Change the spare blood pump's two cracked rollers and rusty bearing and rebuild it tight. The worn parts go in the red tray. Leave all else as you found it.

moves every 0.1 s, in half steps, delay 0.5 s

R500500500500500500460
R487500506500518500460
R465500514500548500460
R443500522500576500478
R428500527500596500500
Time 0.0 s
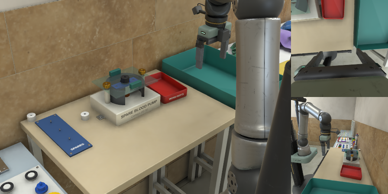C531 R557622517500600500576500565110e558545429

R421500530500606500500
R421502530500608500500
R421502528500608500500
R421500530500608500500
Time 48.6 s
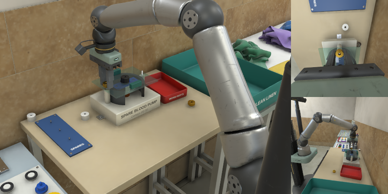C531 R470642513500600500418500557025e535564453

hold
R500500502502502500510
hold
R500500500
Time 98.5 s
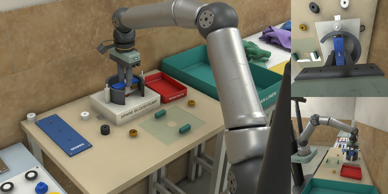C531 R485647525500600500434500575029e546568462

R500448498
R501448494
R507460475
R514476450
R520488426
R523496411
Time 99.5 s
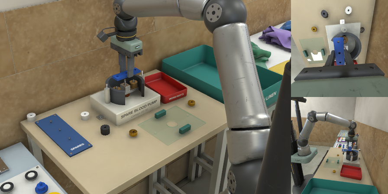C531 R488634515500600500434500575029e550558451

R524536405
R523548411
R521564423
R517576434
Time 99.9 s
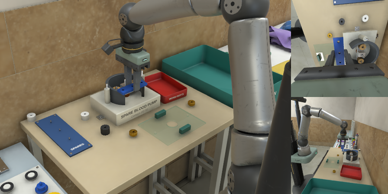C531 R494637493500600501434500575029e555548433

R511580455
R507578475
R504564489
R501546494
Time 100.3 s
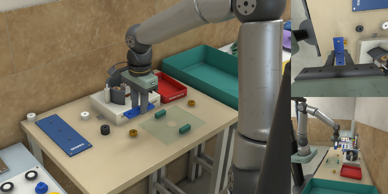C531 R499648473500600500434500575029e556543420

R500524498
R500508500
hold
hold
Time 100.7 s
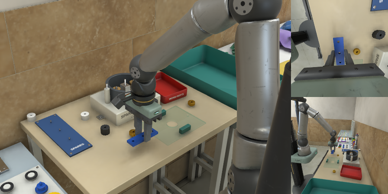C531 R501664466500600500434500575029e554545425

hold
R500504502
R500508502
R500510500
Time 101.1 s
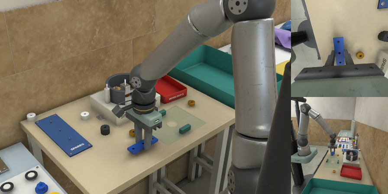C531 R501667466500600500434500575029e553546428

R500510498
R500510500
R500510500
hold
R500500500
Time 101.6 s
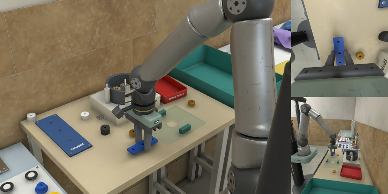C531 R501669466500600500434500575029e553546429

hold
hold
hold
hold
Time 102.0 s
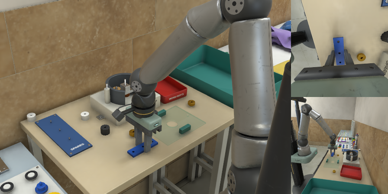C531 R501671466500600500434500575029e552547430

hold
R500500500500500500510
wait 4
R500486500
R500464500
R499442504
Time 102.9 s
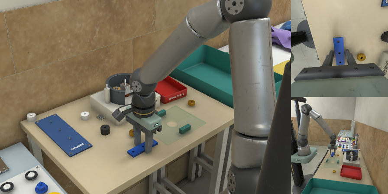C531 R501671466500600500434500575039e552547430

R498426510
R497418524
R494416542
R491428559
R490440575
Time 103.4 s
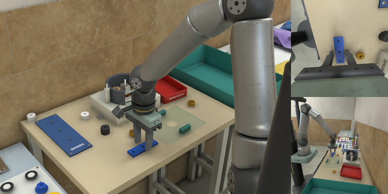C531 R501667466500600500434500575039e553545427

R489454590
R488468595
R488480597
R488488597
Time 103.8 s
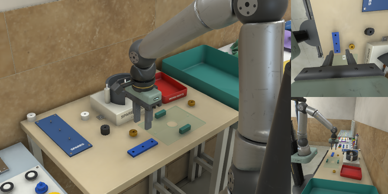C531 R500647473500600500434500575039e556543419

R485494599
R485500601
R488504597
R489508592
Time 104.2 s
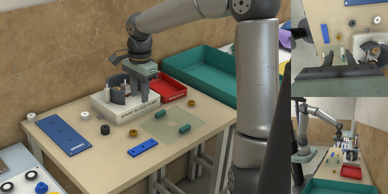C531 R497638493500600500434501575039e555548434

R489516577
R491526557
R496536534
R497548514
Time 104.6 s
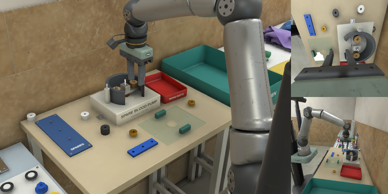C531 R495636512500600499434501575039e552555447

R499550504
R500544500
R500528500
R500512498
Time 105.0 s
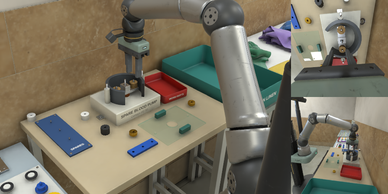C531 R492641530500600499434501575039e547567461

hold
R500500500
R500500502500500500461
hold
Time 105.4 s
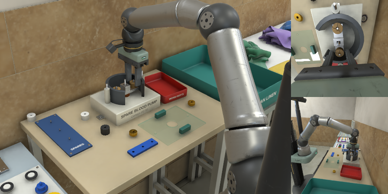C531 R492651531500600500434500575039e547570464

hold
hold
hold
hold
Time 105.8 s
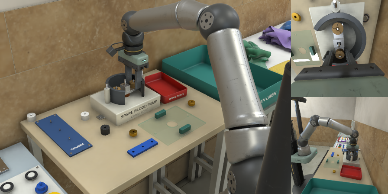C531 R492652531500600500434500575039e547570464

R500480498
R500460498e507492493
R500442500
R502434502
R506434503
R517446507
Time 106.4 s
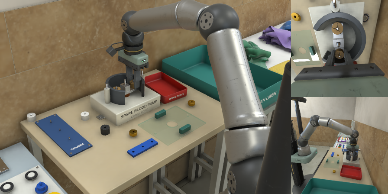C531 R492652531500600500434500575028e547569463

R543464518
R568482529
R584504538
R588522539
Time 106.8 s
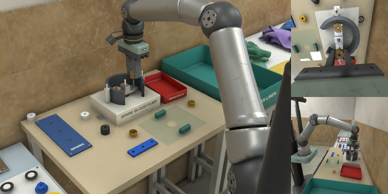C531 R492640531500600500434500575028e548567461

R579548535
R564570528
R541582518
R522580510
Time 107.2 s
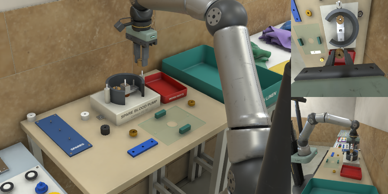C531 R504632536500600500434500575028e554566461

R511564504
R504546501
R500524500
R500510500
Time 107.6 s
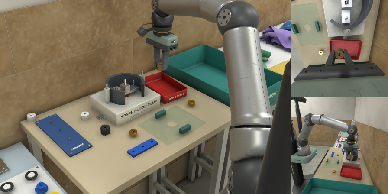C531 R520644543500600500434500575028e560569465

hold
hold
hold
R498514502
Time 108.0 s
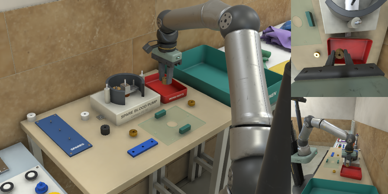C531 R522657544500600500434500575028e561572467

R498530502
R500540502
R500542500
R500536500
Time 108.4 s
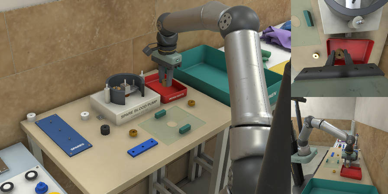C531 R522657544500600500434500575028e561572467

R500526500
R500512500
hold
hold
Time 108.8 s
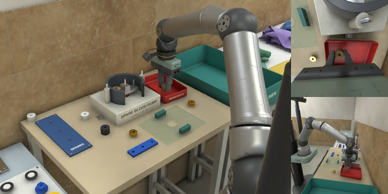C531 R522665545500600500434500575028e561575470

R500500500500500500510
hold
hold
hold
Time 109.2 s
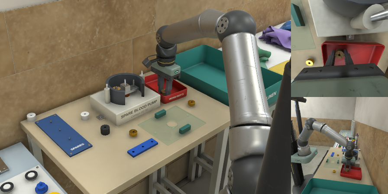C531 R522669544500600500434500575028e561576471

R500488500
R500468500
R500446500e509484487
R498428500
R493416497
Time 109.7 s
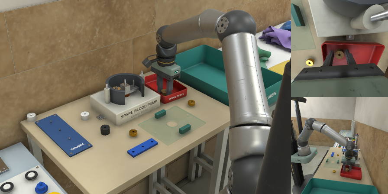C531 R522669544500600500434500575038e561576470

R481410490
R467416482
R451430470
R434454461
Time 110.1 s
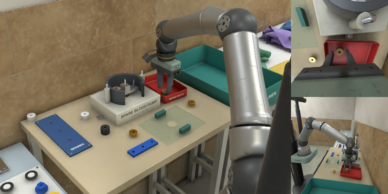C531 R521662544500600500434500575038e561574469

R421476455
R413494453
R414502451
R416506451
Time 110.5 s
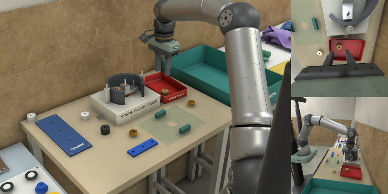C531 R516641541500600500434500575038e558567462

R417510454
R428516460
R445522467
R467532480
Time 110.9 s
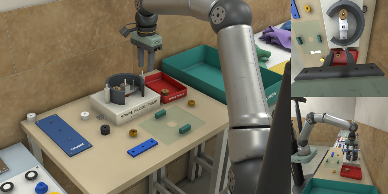C531 R501636533500600500434500575038e552565460

R485546493
R496550499
R500544500
R500530500
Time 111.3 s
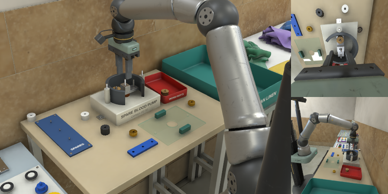C531 R481639522501600500434500575038e543565458

R500514500
hold
hold
R502500500500500500462
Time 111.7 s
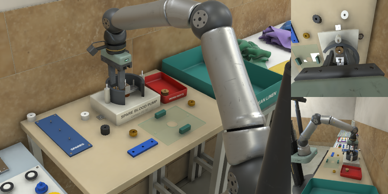C531 R478649520501600500434500575038e541567460

hold
hold
hold
hold
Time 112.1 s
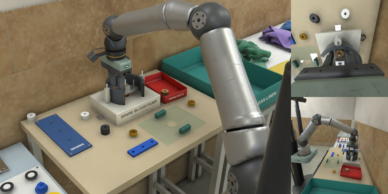C531 R478652520500600500434500575038e541568460

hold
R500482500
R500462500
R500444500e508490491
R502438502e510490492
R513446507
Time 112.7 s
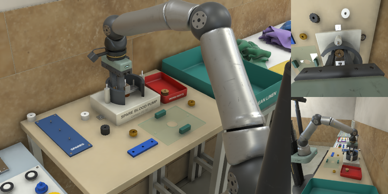C531 R478652520500600500434500575028e541568460

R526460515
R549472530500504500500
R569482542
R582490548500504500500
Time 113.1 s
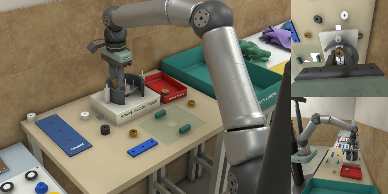C531 R479641520500600500434500575029e542565458

R588494551500506500500
R592498554500506500500
R592504554500506500500
R592512554500506500500
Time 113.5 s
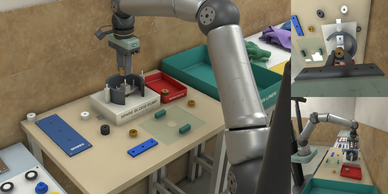C531 R489634526500600500435500576028e547564458

R588522551
R580542548500504500500
R571560542500506500500
R551572530502506498500
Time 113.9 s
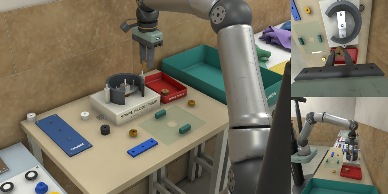C531 R509634538500600500439500579028e555565461

R531574518502504498500
R515560509
R506544503500502500500
R500524500
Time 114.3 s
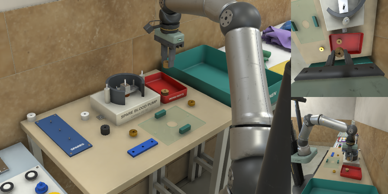C531 R525640547500600500441500581028e561569465

R498510500
hold
hold
hold
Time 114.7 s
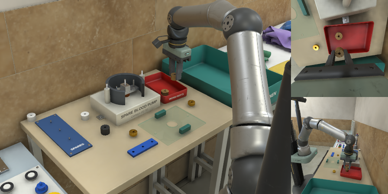C531 R532656551500600500444500583028e564574469

R500514500
R500530500
R500542500
R500542500e508518512
R500534500e508514510
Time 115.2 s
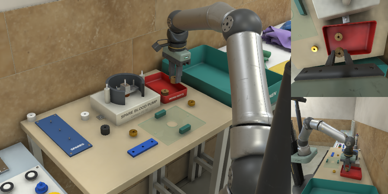C531 R531657551500600500444500583028e564575470

R500524500
R500512500
hold
hold
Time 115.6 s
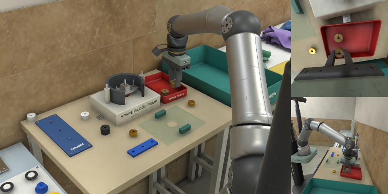C531 R531664551500600500444500583028e564577472

hold
R500500500500500500510
hold
hold
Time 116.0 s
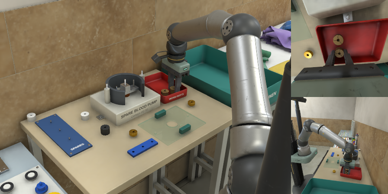C531 R531669551500600500444500583028e565579473

hold
R500496500
R500478500
R500454500
R498432500500498500500
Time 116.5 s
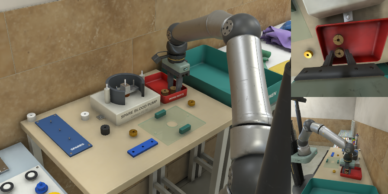C531 R531669551500600500444500583038e565579473

R493420497500496500505
R480412490500496500500
R463414479498496500500
R443428469500494500500
R426446460500494500500
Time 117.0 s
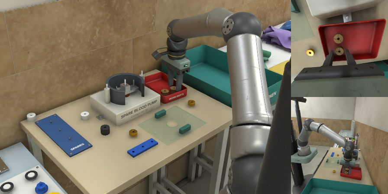C531 R531663551500600500444500583038e565577471

R415468453500494500500
R410486450500494500500
R410496450498494500500
R410502450
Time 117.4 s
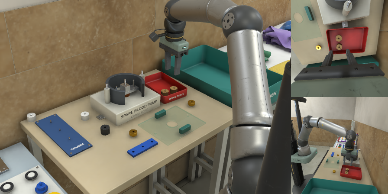C531 R525643548500600500441500581043e561569465

R415510453500496500500
R425514457500494500500
R445524469500496502500
R463534481500498502500
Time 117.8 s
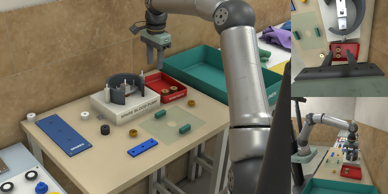C531 R506636537500600501437500578043e553566461

R481548490500498500500
R494558499
R500554500
R500542500
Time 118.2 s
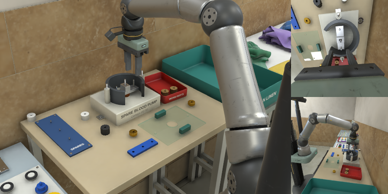C531 R489639527500600500435500576043e546566459

R500524500
hold
R502500500
R502500500500500500460
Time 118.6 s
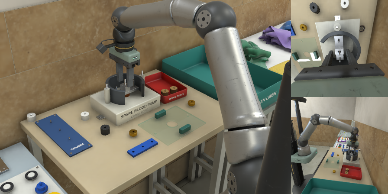C531 R485650526500600500434500575043e544568461

R500500500500500500460
R500500500500500500469
hold
hold
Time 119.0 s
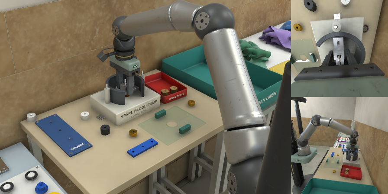C531 R485654525500600500434500575043e544569462

hold
R500480500
R500458500e509492494
R500440498
